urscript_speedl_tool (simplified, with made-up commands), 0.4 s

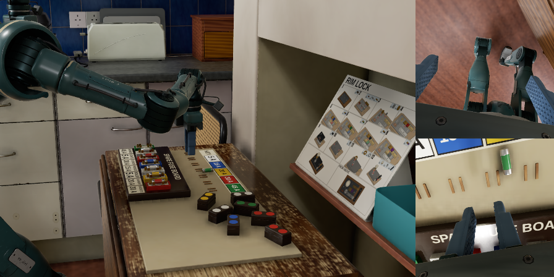R -49 473 1543, 0 100 0, 28 0 -96, 24. L -564 218 1680, 0 100 0, 80 0 -60, 110. Base. Camera 1294, 0 27 96, 100 -1 0

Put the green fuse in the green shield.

right: speedl(in_tool([0.089, 0.082, 0.046, 0.00, 0.02, -0.05]), a=5)
right: rq_move(199)
left: speedl(in_tool([0.000, 0.000, 0.000, 0.00, 0.00, 0.00]), a=5)
left: rq_move(0)
set_base([0.000, 0.000, 0.000])
